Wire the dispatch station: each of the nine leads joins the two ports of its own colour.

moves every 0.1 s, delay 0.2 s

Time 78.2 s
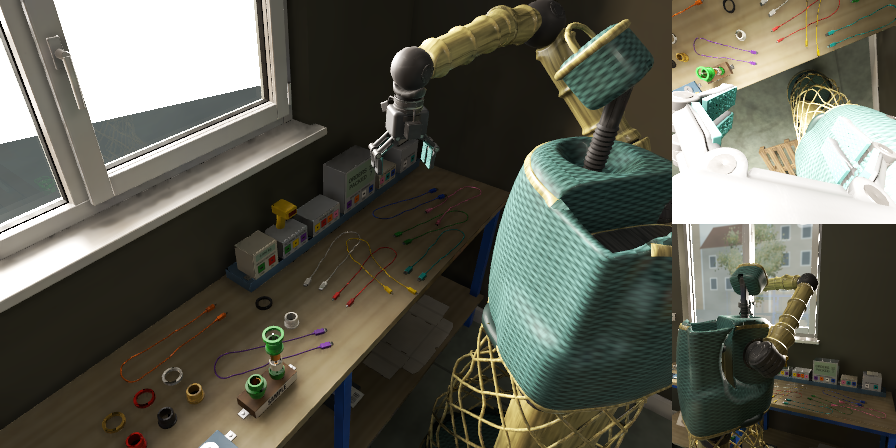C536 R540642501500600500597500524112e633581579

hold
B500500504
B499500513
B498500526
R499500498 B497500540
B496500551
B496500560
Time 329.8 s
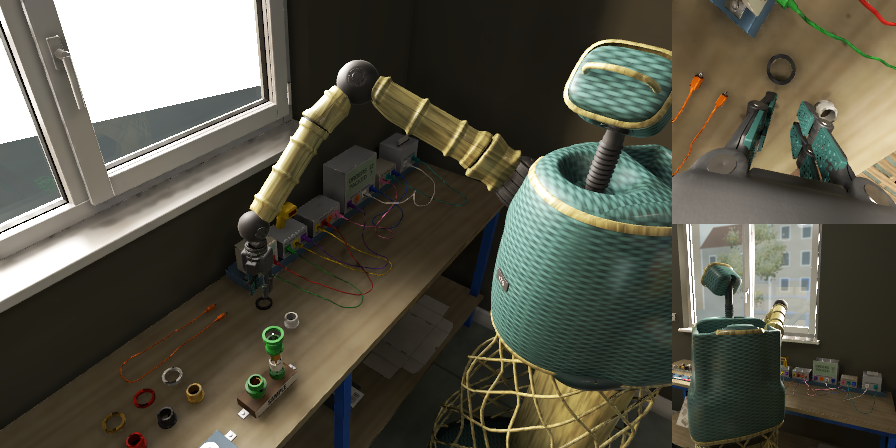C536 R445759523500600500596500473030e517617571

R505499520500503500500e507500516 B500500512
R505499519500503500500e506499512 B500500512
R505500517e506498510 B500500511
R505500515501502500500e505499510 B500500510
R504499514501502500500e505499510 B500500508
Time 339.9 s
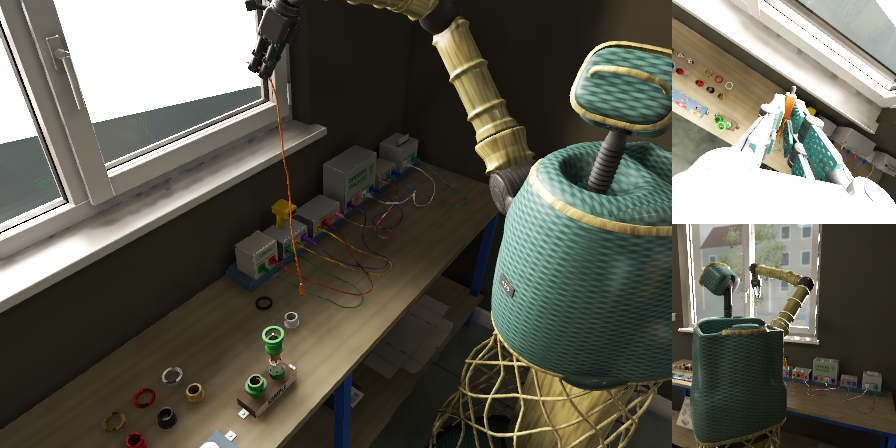C536 R463595538456588516534500594011e571585607

R522498502500497500500
R515499500500498499500
R509499500500499499500
hold
hold
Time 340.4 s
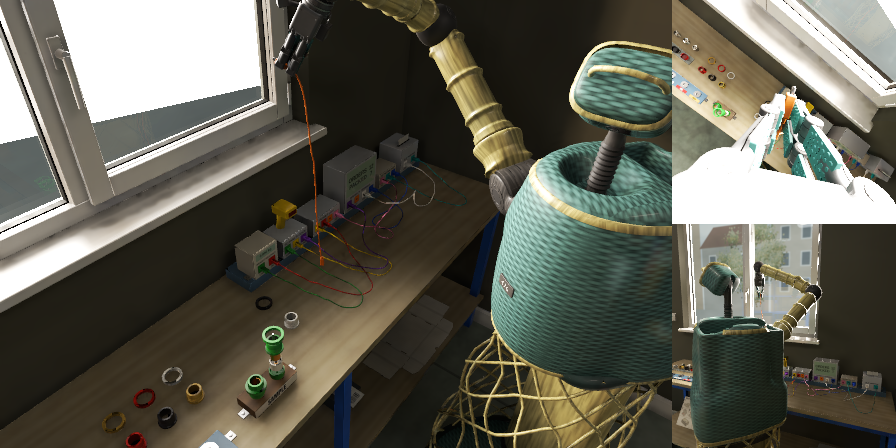C536 R475594540454588513527500596011e574592615

R500500499
hold
hold
hold
R500499498
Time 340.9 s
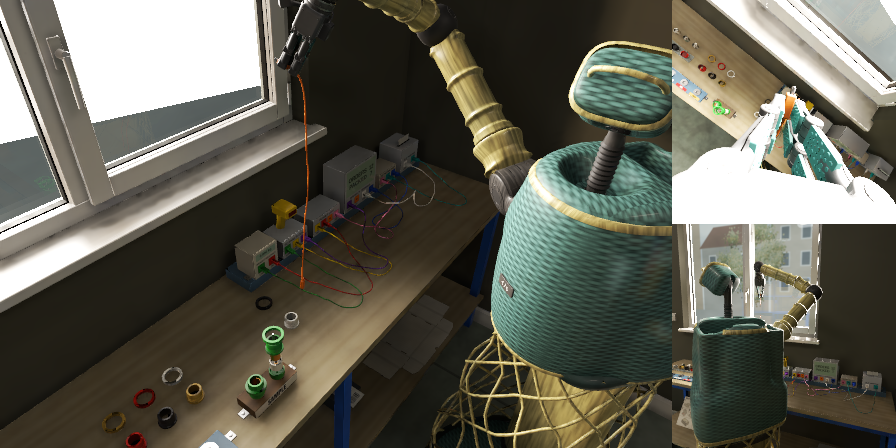C536 R475594540455588513527500596011e574592615

hold
hold
R501500499
hold
hold
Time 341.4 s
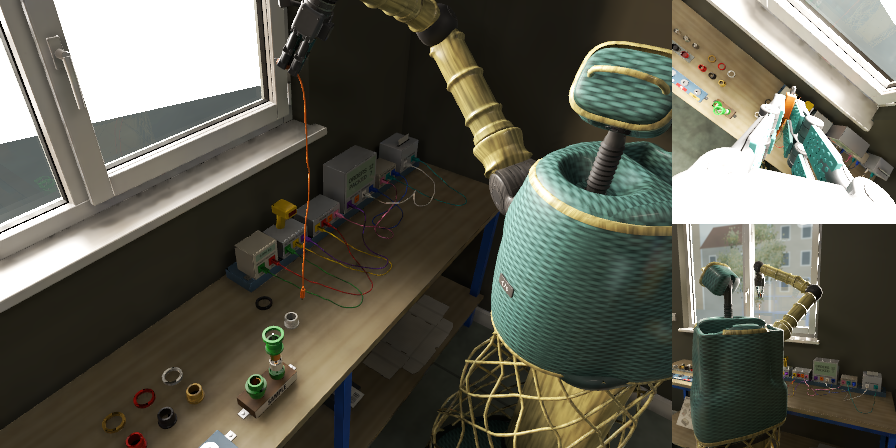C536 R475594539455588513527500596011e574592615

hold
hold
hold
B500500495
B500500485
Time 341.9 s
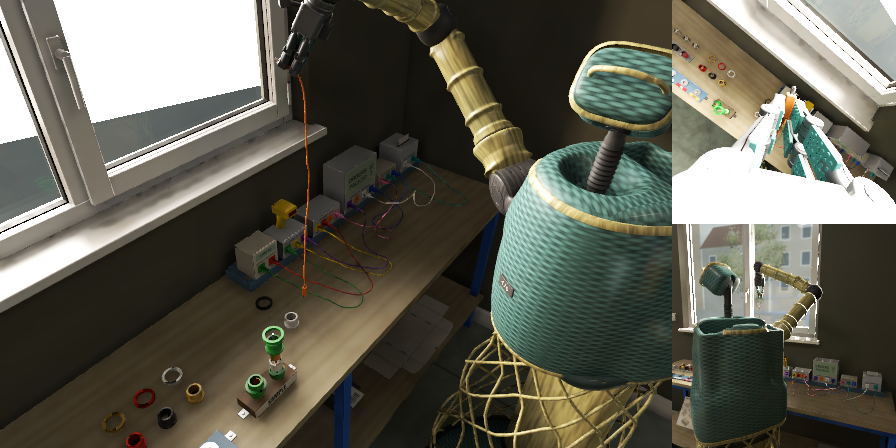C536 R475594539455588513527500596011e574592615

B500500474
R502499502 B500500464
B500500455
R502499501 B500500447
B500500439
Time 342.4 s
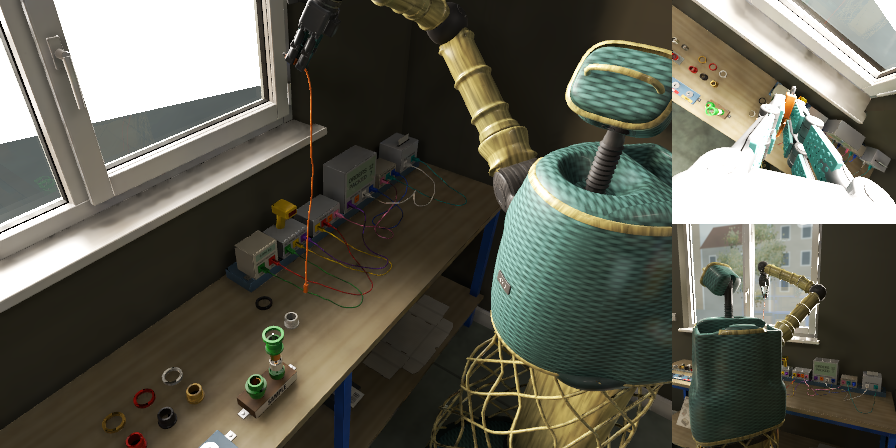C536 R481594552456588516534500594011e584592620

B500500432
B500500427
B500500424
R501499499 B500500421
B500500420
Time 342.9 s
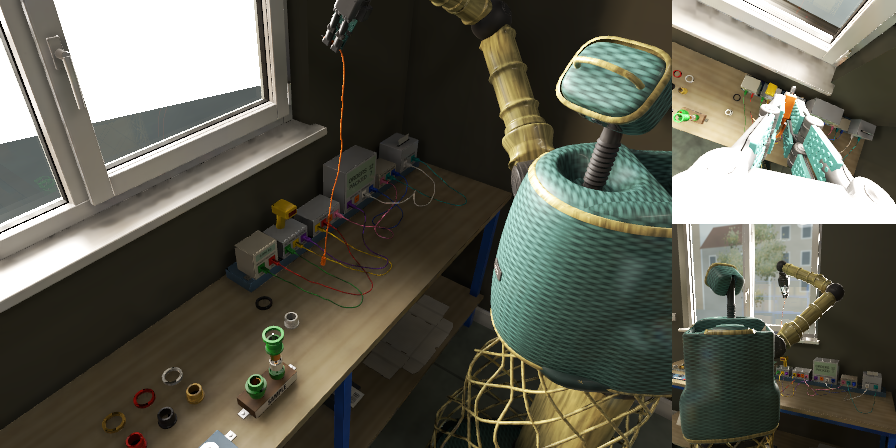C536 R505594590461588526555500583011e621592632

B500500421
B500500423
B500500426
B500500431
B500500438
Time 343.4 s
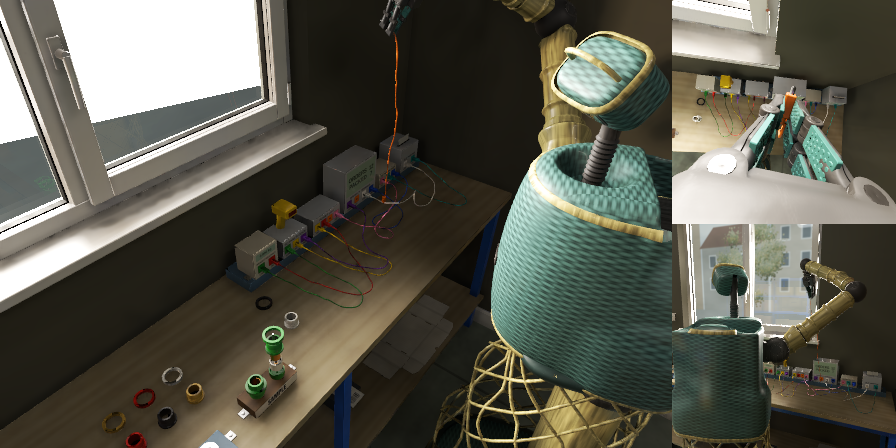C536 R551594631471588537579500561011e679592632

B500500445
B500500453
R498500498 B500500462
B500500472
R497500499 B500500483
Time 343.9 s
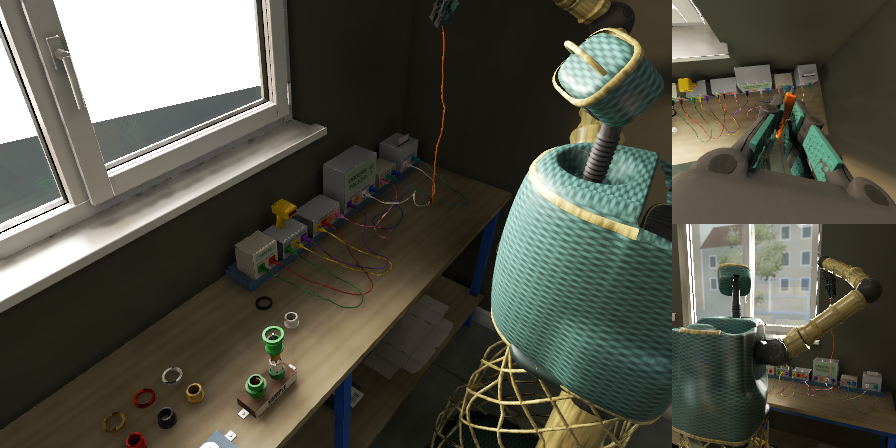C536 R584594647479588542590500545011e706592625

R496499499 B500500493
hold
hold
hold
hold
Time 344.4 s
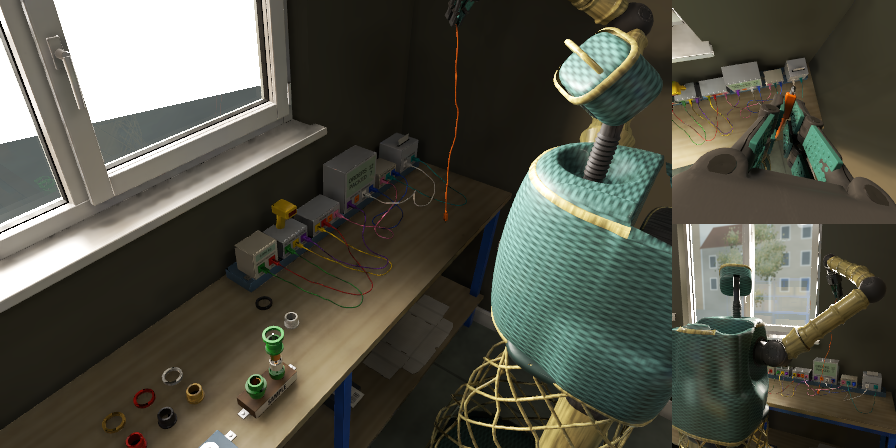C536 R594594651481588543592500539011e714592621

hold
hold
hold
hold
hold
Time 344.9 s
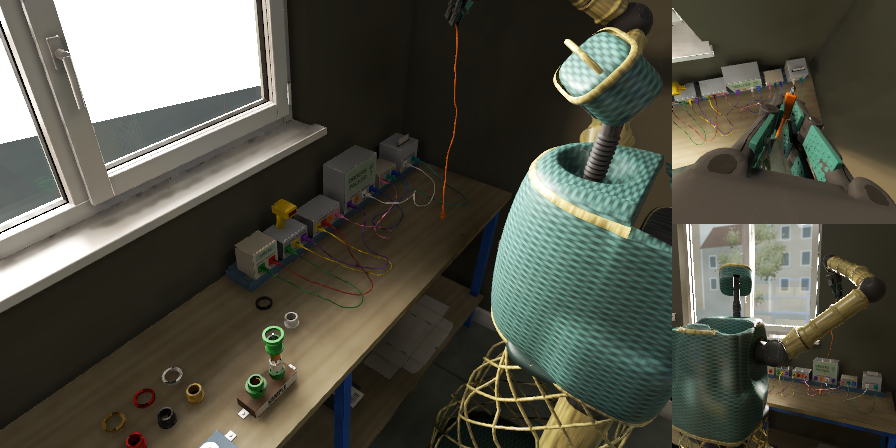C536 R594594651481588543592500539011e714592621

hold
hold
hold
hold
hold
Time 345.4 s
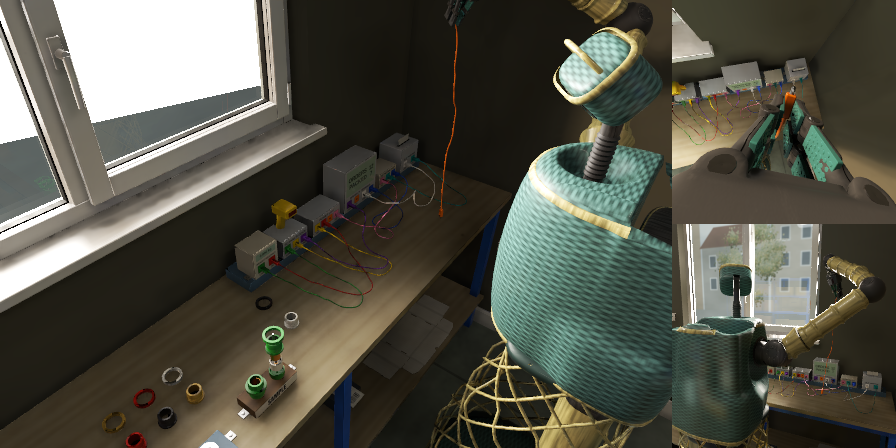C536 R594594651481588543592500539011e714592621

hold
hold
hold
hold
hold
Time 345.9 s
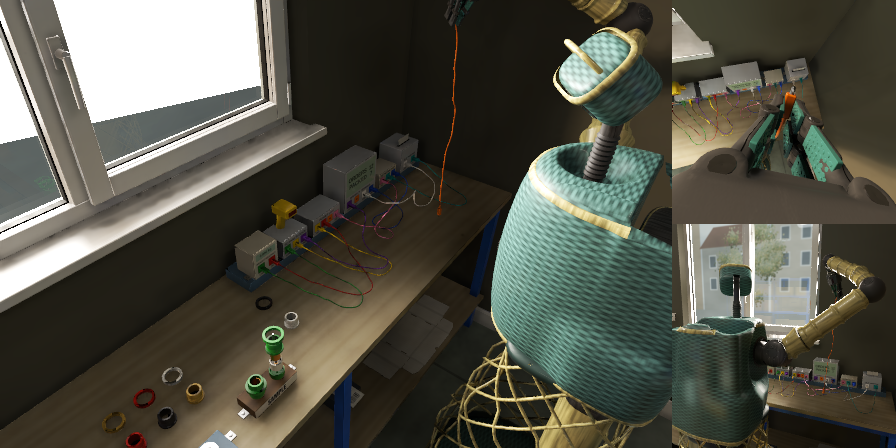C536 R594594651481588543592500539011e714592621

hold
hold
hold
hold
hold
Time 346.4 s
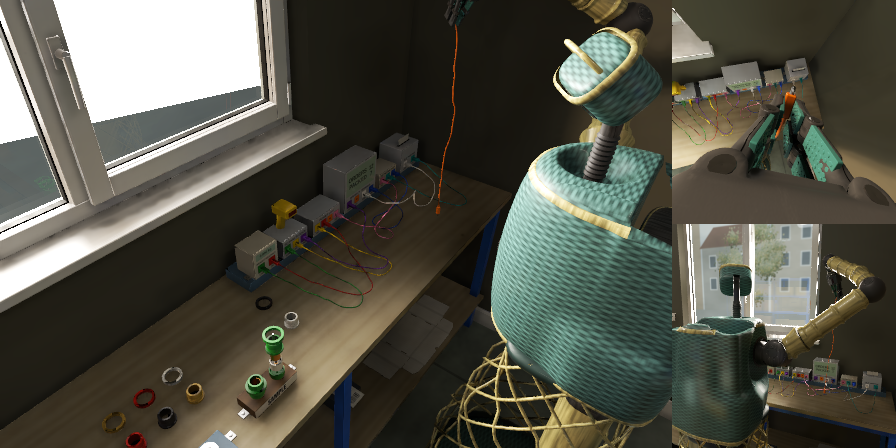C536 R594594651481588543592500539011e714592621

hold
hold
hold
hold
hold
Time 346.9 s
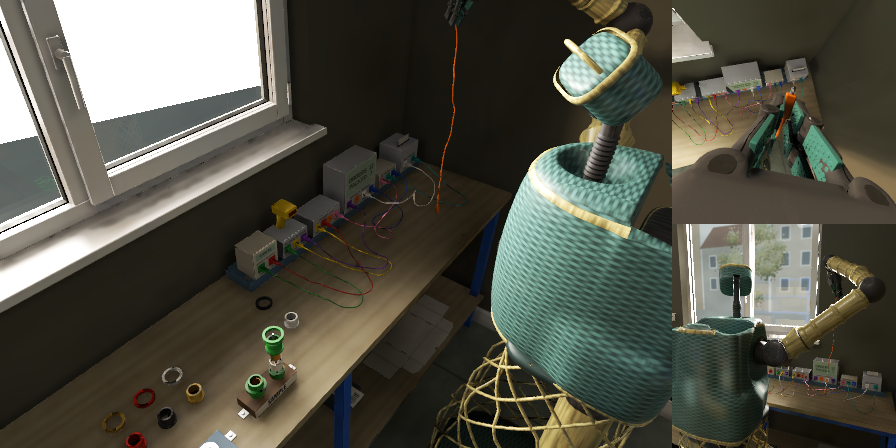C536 R594594651481588543592500539011e714592621

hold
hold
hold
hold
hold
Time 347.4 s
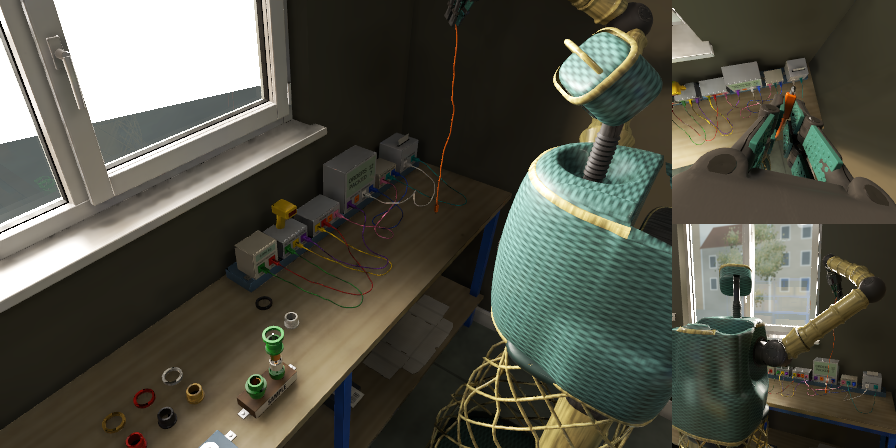C536 R594594651481588543592500539011e714592621

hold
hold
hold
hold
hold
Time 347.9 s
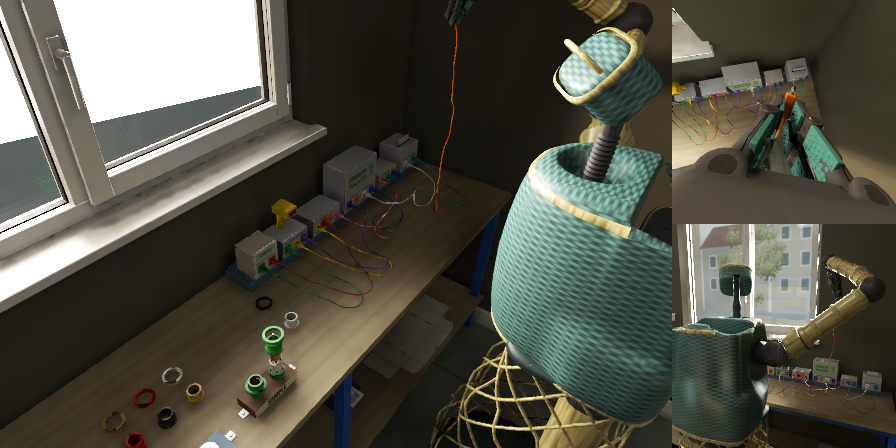C536 R594594651481588543592500539011e714592621

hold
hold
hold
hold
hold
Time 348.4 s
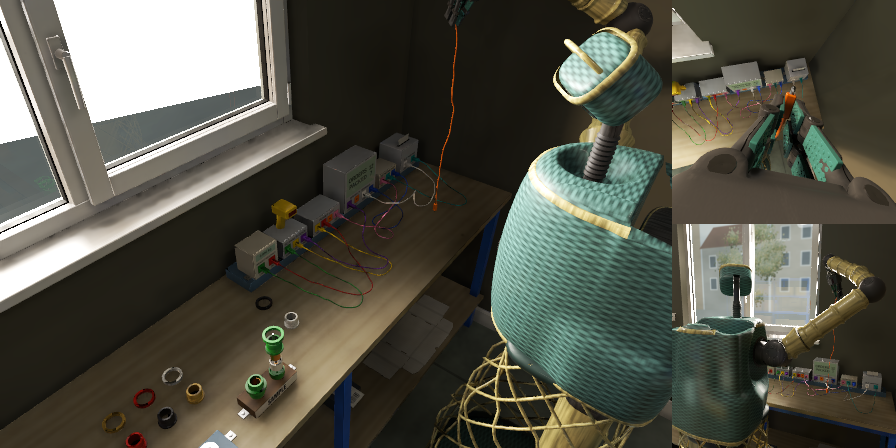C536 R594594651481588543592500539011e714592621

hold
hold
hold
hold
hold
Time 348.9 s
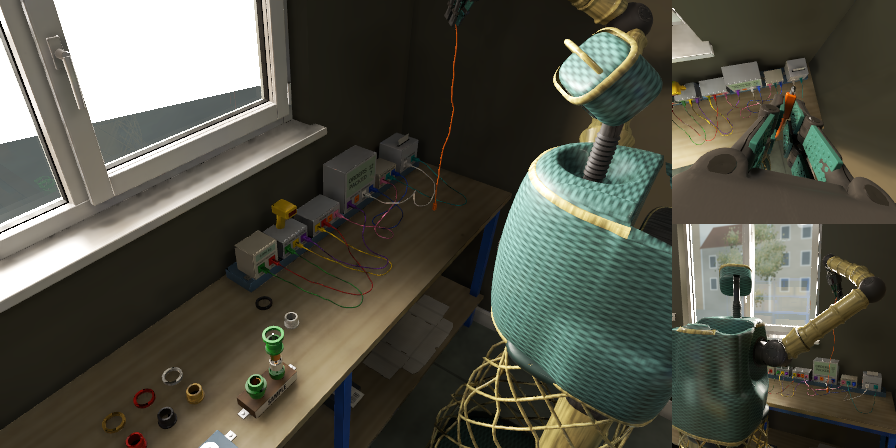C536 R594594651481588543592500539011e714592621

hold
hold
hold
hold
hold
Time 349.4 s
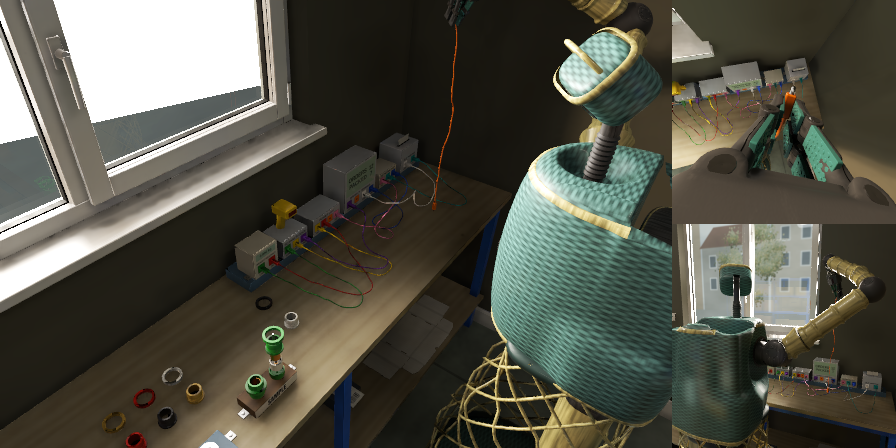C536 R594594651481588543592500539011e714592621

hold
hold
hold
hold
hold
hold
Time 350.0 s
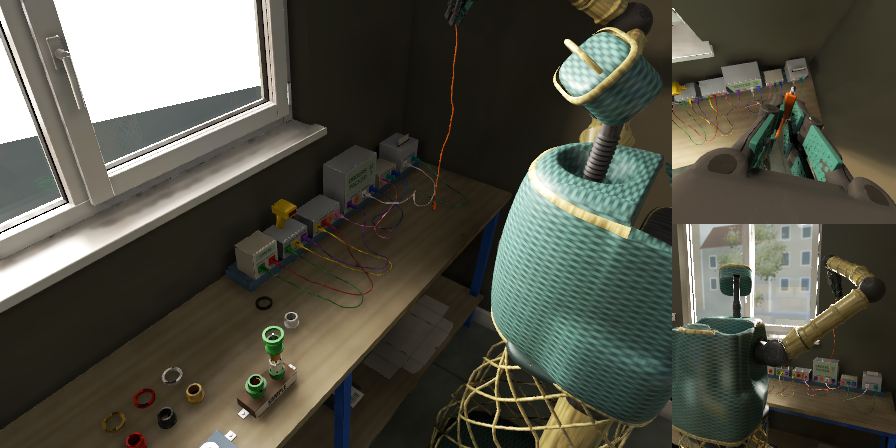C536 R594594651481588543592500539011e714592621

R498502498e498503503
R496506496499500499500e496506507
R494510494499499499500e494510510
R492514493498498499500e495509509
R491518491497498499500e495505506
R489521488497498499500e495503504
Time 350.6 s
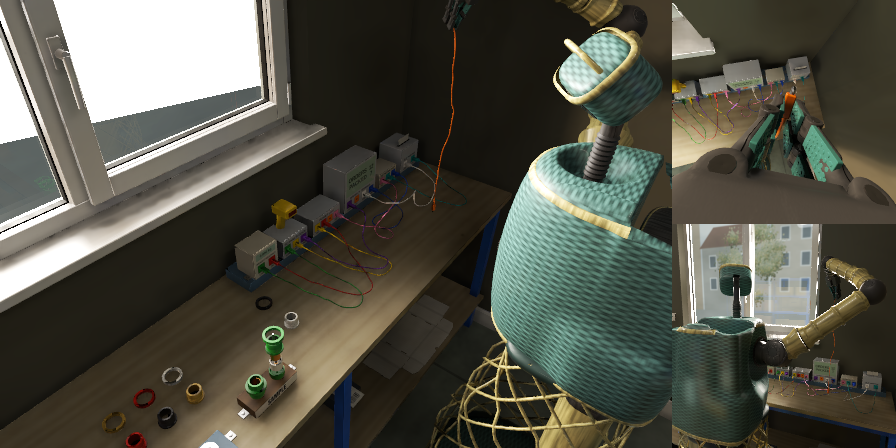C536 R592597649482589542592500540011e712594624

R486526485497498499500e493503504
R483530483496497498500e492503505
R481533482496496498500e489503506
R480538480495496498500e487503507
R479542478494496498500e485503507
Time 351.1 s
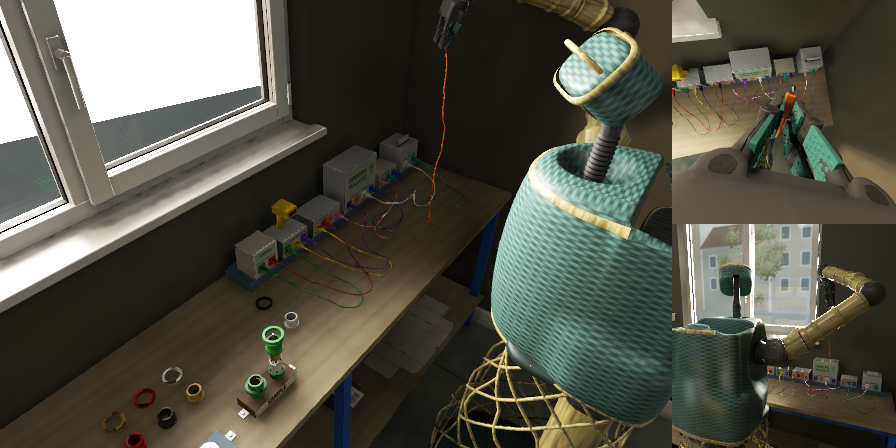C536 R584611642483592536590499544011e709596627

R476546476494496497500e481503508
R474550475494495497500e477504509
R473553475494495497500e475504509
R474555476494495497500e474505509
R476556477494495497500e472506509
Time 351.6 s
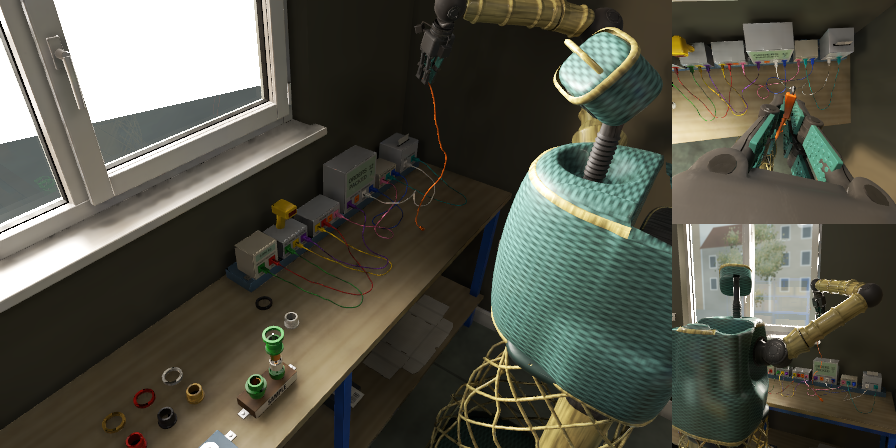C536 R570639629486596524585499552011e696598632

R476556478495495497500e471501505
R476557479495495498500
R477558480496495498500
R478559481496495497500e464511509
R478559482496495497500e462515510
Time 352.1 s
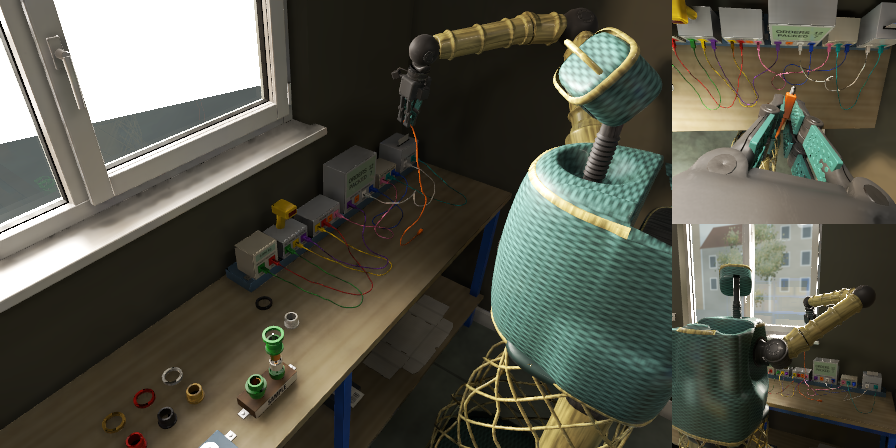C536 R558667618490598515581500559011e683599634

R478559483496495498500e461516509
R478559483496495498500e459516507
R478559482496496498500e457519506
R477559483496496498500e456522505
R477559485497495497500e455524504
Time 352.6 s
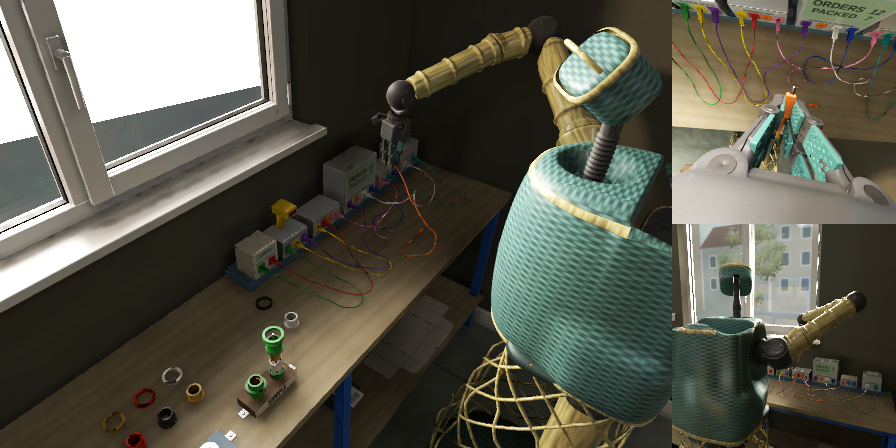C536 R546699609495600507575499566011e661606639

R477560488497495497500e455527503
R476560493497495498500e457530502
R474559501498495499500e460533502
R473559508499495500500e463535501
R473558515500495501500e467536500
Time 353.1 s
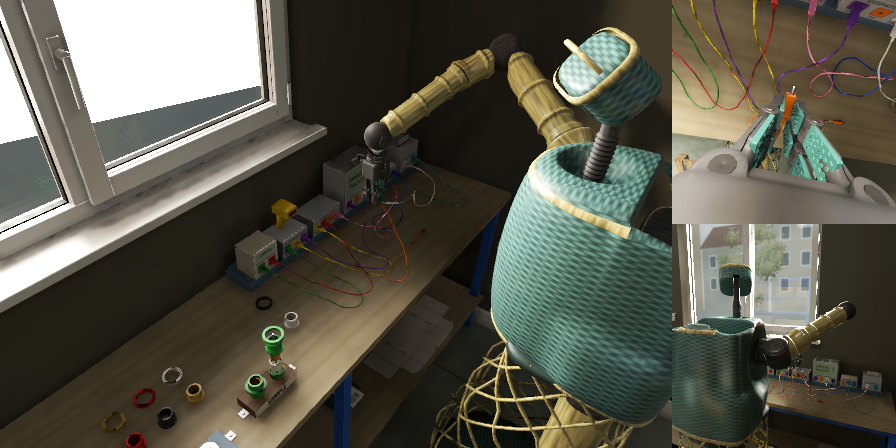C536 R533732603500600501569499572011e636619640

R473556520500495501500e471538500
R473549521500496501500e474536499
R475540521501497501500e476531497
R475527521501498501500e480524496
R476515520e485517496
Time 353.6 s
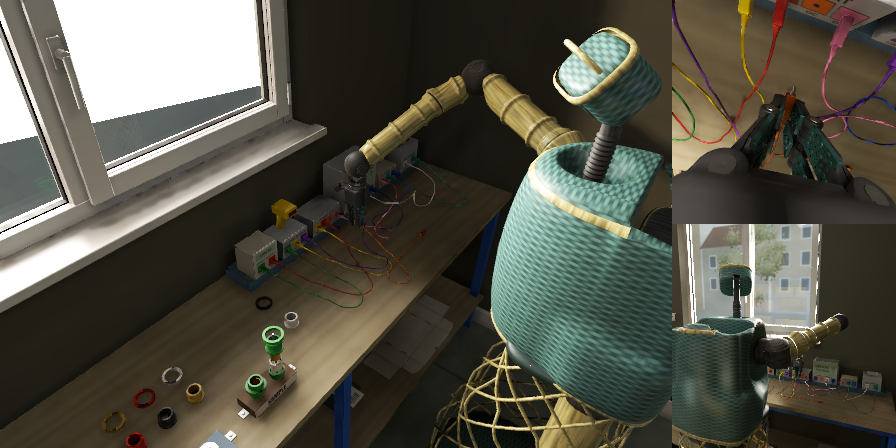C536 R519761611501600499563500578011e619639641

R480505516501499501500e488511496
R486501511e492506497
R491499508e495503498
R495499504e498501499
Re499502500
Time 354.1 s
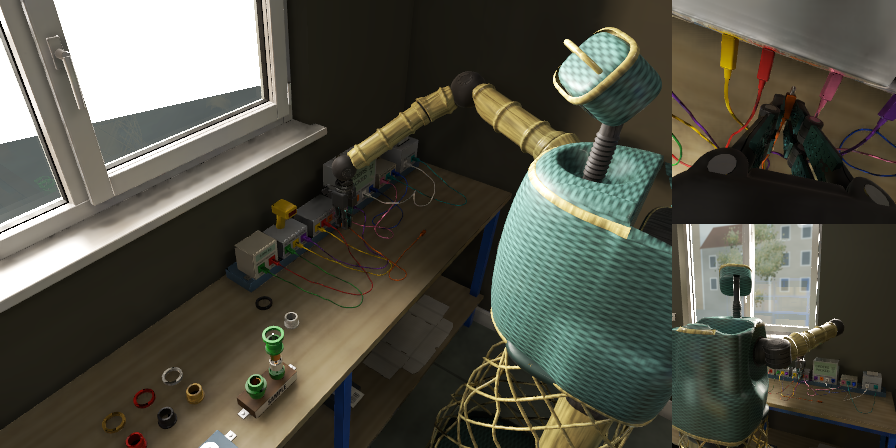C536 R509767620500600500562500579011e610648638

R499499501
hold
R500500500
hold
hold
hold
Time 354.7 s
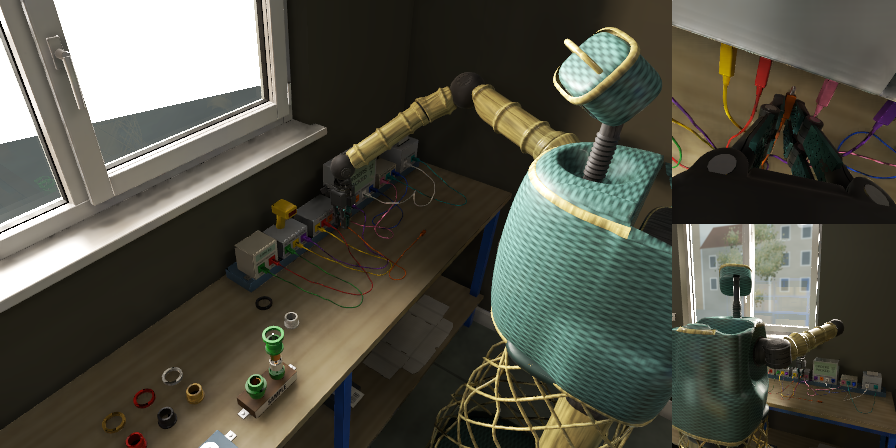C536 R508768620500600500562500579011e610649639

hold
hold
R501499500
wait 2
R500500500
hold
R499500500
R495500503
R490500506
R490500507
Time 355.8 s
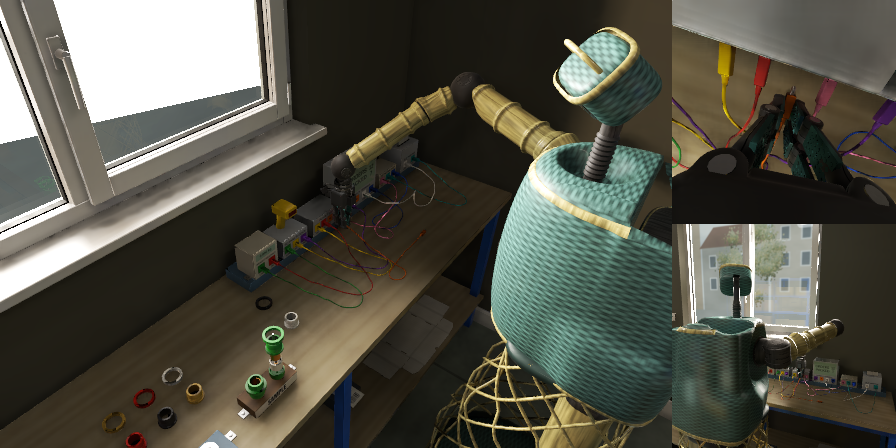C536 R508767621500600500562500579011e610649638

R492499505
R494499505
R495499504
R495499504
hold
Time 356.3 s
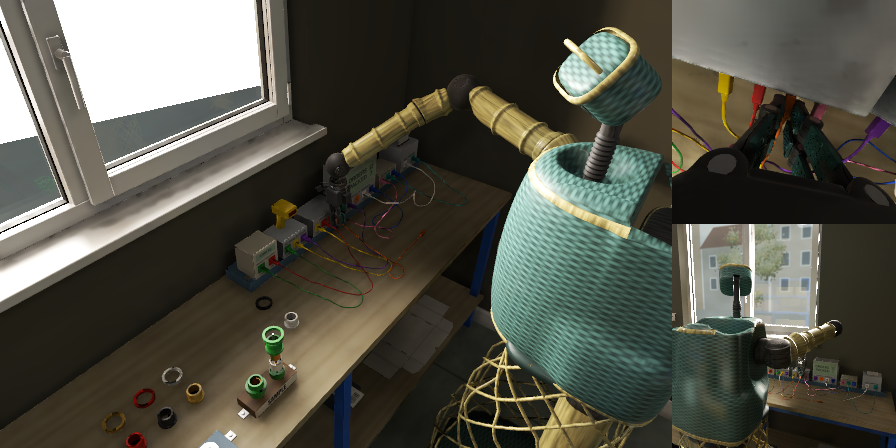C536 R504768624500600500561500579011e607650637

hold
R495500504
R493500506
R491500507
R490500507
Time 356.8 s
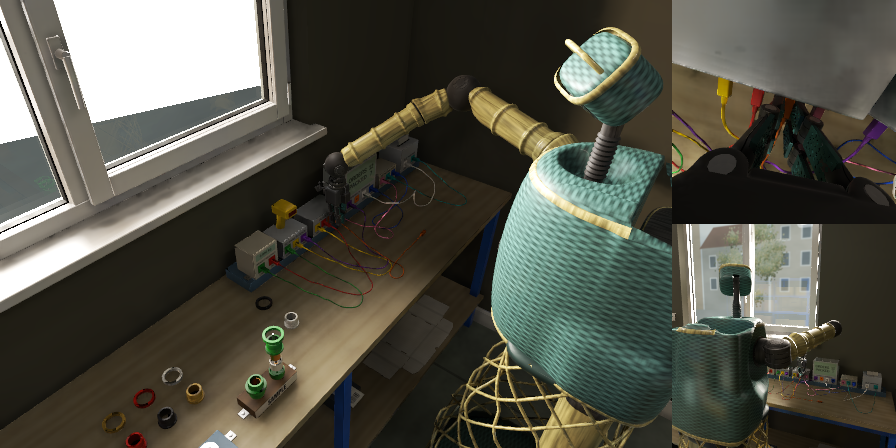C536 R503767624501600499561500579011e607651637

R492500506
R491500507
Re499503500
hold
hold
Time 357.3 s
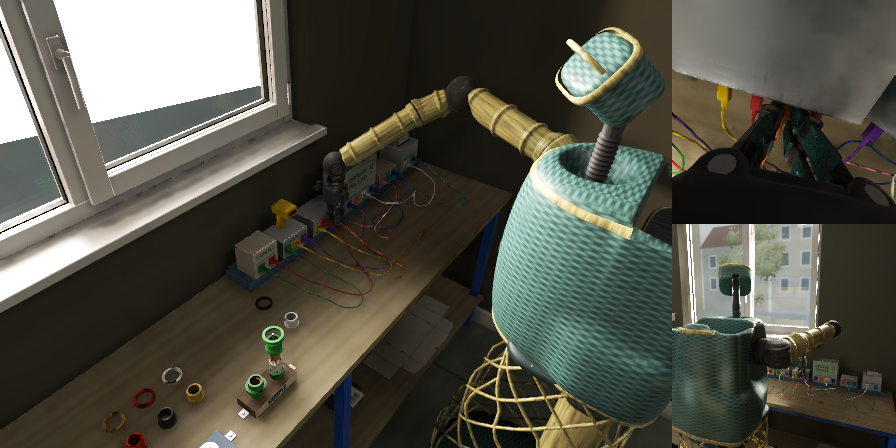C536 R503767625502600499562500579011e606651636

hold
R497500503
R501500499
R502500498
R502499498
